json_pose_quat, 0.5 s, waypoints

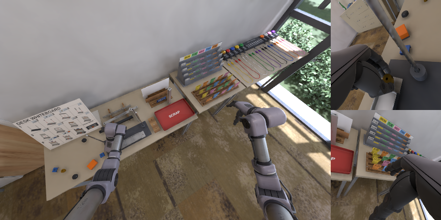R 500 -399 351, 0 0 -100, 100 0 0, 96, tips 15 -12 123, 26 105 124, 5 106 125, -16 106 122, -40 102 103. L 350 408 48, 0 1 -100, 95 -30 0, 21, tips 15 -30 125, 22 -65 125, 5 -65 126, -11 -40 66, -27 -37 60. Base. Head 0 63. Camera 223 0 950, 45 0 -89, 0 -100 0
{"right": {"position": [0.500, -0.399, 0.351], "rotation": [0.000, 0.707, 0.707, 0.000], "gripper": 0.096, "thumb": [0.015, -0.012, 0.123], "index": [0.026, 0.105, 0.124], "middle": [0.005, 0.106, 0.125], "ring": [-0.016, 0.106, 0.122], "little": [-0.040, 0.102, 0.103]}, "left": {"position": [0.350, 0.408, 0.048], "rotation": [0.002, -0.805, -0.593, -0.003], "gripper": 0.021, "thumb": [0.015, -0.030, 0.125], "index": [0.022, -0.065, 0.125], "middle": [0.005, -0.065, 0.126], "ring": [-0.011, -0.040, 0.066], "little": [-0.027, -0.037, 0.060]}, "base": [0.000, 0.000, 0.000], "head": [0.000, 1.100]}

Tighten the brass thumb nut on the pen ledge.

{"right": {"position": [0.500, -0.400, 0.352]}, "left": {"position": [0.349, 0.407, 0.048], "rotation": [-0.002, -0.968, -0.250, 0.000], "gripper": 0.003, "thumb": [0.017, -0.048, 0.119], "index": [0.021, -0.057, 0.123], "middle": [0.005, -0.056, 0.122], "ring": [-0.011, -0.040, 0.061], "little": [-0.027, -0.037, 0.055]}}
